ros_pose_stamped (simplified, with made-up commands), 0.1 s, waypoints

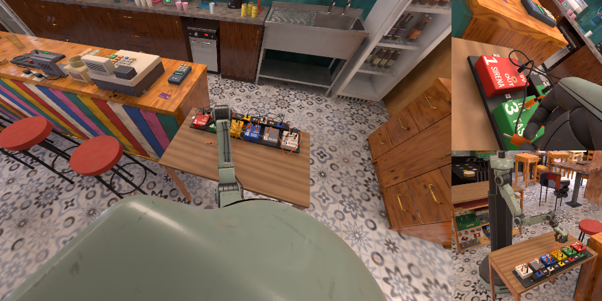R 548 449 90, 12 -7 -99, 59 80 1, 0, tips 22 42 129, 25 66 131, 8 53 78, -13 51 69. Base. Head 38 57. Camera 86 44 772, 44 33 -84, 61 -79 0
pose: {position: {x: 0.5478, y: 0.4492, z: 0.0895}, orientation: {x: 0.312, y: 0.948, z: -0.016, w: 0.068}}
gripper: {position: 0.0000}
thumb: {thumb_x: 0.0219, thumb_y: 0.0417, thumb_z: 0.1289}
index: {index_x: 0.0246, index_y: 0.0664, index_z: 0.1314}
middle: {middle_x: 0.0082, middle_y: 0.0531, middle_z: 0.0777}
ring: {ring_x: -0.0133, ring_y: 0.0512, ring_z: 0.0694}
base: {forward: 0.0000, left: 0.0000, turn_left: 0.000}
head: {pan: 0.655, tilt: 0.988}

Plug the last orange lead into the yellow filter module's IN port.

pose: {position: {x: 0.5806, y: 0.4438, z: 0.1122}, orientation: {x: 0.191, y: 0.956, z: -0.035, w: 0.221}}
gripper: {position: 0.0005}
thumb: {thumb_x: 0.0231, thumb_y: 0.0478, thumb_z: 0.1258}
index: {index_x: 0.0256, index_y: 0.0604, index_z: 0.1273}
middle: {middle_x: 0.0082, middle_y: 0.0531, middle_z: 0.0776}
ring: {ring_x: -0.0133, ring_y: 0.0503, ring_z: 0.0693}
head: {pan: 0.653, tilt: 0.988}
